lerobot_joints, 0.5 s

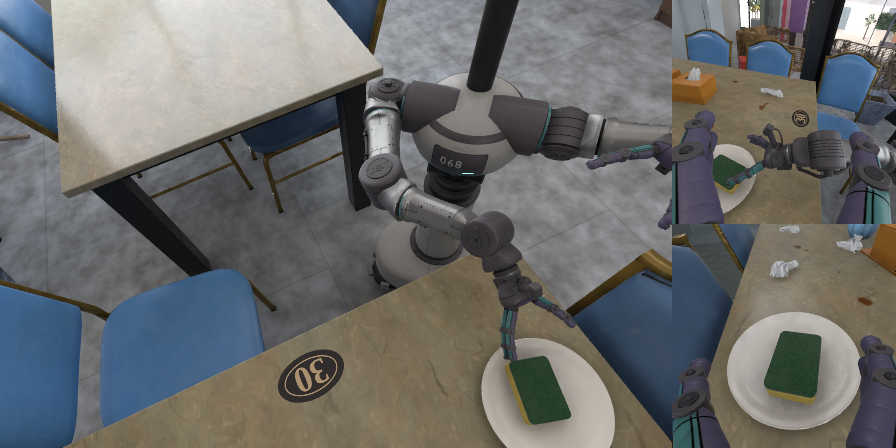R joints 93 -10 109 61 52 48 -57, 457 183 126, 64 65 -41, 71 -71 0, 83, tips 0 -54 94, 8 53 94, -8 54 95. L joints 154 73 81 107 115 54 -77, 316 201 323, 79 -59 -19, -59 -80 3, 83, tips 0 50 96, 8 -49 97, -8 -49 97. Torso joints 91. Camera 669 4 719, -44 -26 -86, -36 93 -10
{"right_j1.pos": 93.1, "right_j2.pos": -9.8, "right_j3.pos": 108.7, "right_j4.pos": 61.1, "right_j5.pos": 52.2, "right_j6.pos": 48.2, "right_j7.pos": -56.8, "right_grip.pos": 100, "right_thumb_x.pos": 0.0, "right_thumb_y.pos": -54.4, "right_thumb_z.pos": 93.5, "right_index_x.pos": 7.6, "right_index_y.pos": 53.0, "right_index_z.pos": 94.4, "right_middle_x.pos": -7.6, "right_middle_y.pos": 53.8, "right_middle_z.pos": 94.7, "left_j1.pos": 153.8, "left_j2.pos": 72.8, "left_j3.pos": 81.4, "left_j4.pos": 107.5, "left_j5.pos": 115.4, "left_j6.pos": 54.0, "left_j7.pos": -76.7, "left_grip.pos": 100, "left_thumb_x.pos": 0.0, "left_thumb_y.pos": 50.0, "left_thumb_z.pos": 96.0, "left_index_x.pos": 7.6, "left_index_y.pos": -49.4, "left_index_z.pos": 96.7, "left_middle_x.pos": -7.6, "left_middle_y.pos": -49.4, "left_middle_z.pos": 96.7, "t1.pos": 90.5}

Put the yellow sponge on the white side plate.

{"done": true}
